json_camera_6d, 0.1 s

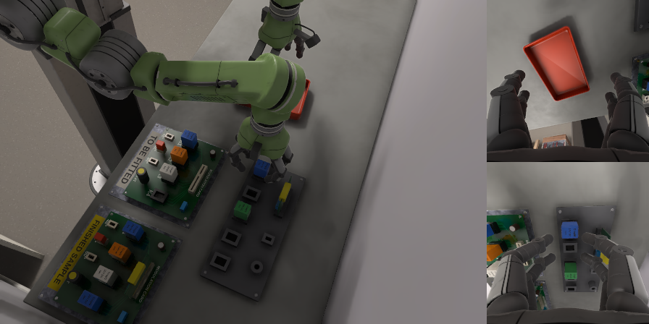R 32 8 784, -6 50 86, 92 37 -15, 43, tips 18 -29 146, 18 30 146, -18 29 147, -18 -29 147. L 73 -225 872, -4 50 87, -66 64 -40, 126, tips 18 74 147, 18 -74 147, -18 -74 147, -18 74 147. Base. Camera 766, 4 -50 -87
{"right": {"position": [0.032, 0.008, 0.784], "rotation": [0.398, -0.781, 0.481, 0.915, 0.373, -0.152], "gripper": 0.043, "thumb": [0.018, -0.029, 0.146], "index": [0.018, 0.030, 0.146], "middle": [-0.018, 0.029, 0.147], "ring": [-0.018, -0.029, 0.147]}, "left": {"position": [0.073, -0.225, 0.872], "rotation": [0.753, 0.586, -0.299, -0.656, 0.639, -0.401], "gripper": 0.126, "thumb": [0.018, 0.074, 0.147], "index": [0.018, -0.074, 0.147], "middle": [-0.018, -0.074, 0.147], "ring": [-0.018, 0.074, 0.147]}, "base": [0.000, 0.000, 0.000]}

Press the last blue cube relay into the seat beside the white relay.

{"right": {"position": [0.036, 0.013, 0.794], "rotation": [0.398, -0.783, 0.478, 0.916, 0.366, -0.163], "gripper": 0.043, "thumb": [0.018, -0.029, 0.146], "index": [0.018, 0.030, 0.146], "middle": [-0.018, 0.030, 0.146], "ring": [-0.018, -0.029, 0.147]}, "left": {"position": [0.073, -0.225, 0.872], "rotation": [0.753, 0.586, -0.299, -0.656, 0.639, -0.401], "gripper": 0.126, "thumb": [0.018, 0.074, 0.147], "index": [0.018, -0.074, 0.147], "middle": [-0.018, -0.074, 0.147], "ring": [-0.018, 0.074, 0.147]}, "base": [0.000, 0.000, 0.000]}
